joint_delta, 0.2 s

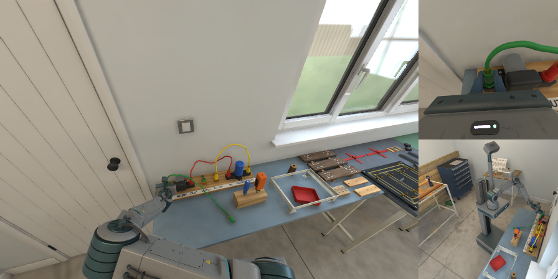R joints -81 75 -46 103 23 -23 45, 587 382 84, 85 15 -51, 18 -98 0, 21. Torso joints 578. Base. Camera 7 144 846, 81 -4 -59, -5 -100 0

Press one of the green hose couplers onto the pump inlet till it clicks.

R519507516478488515499479 T499 B500500500
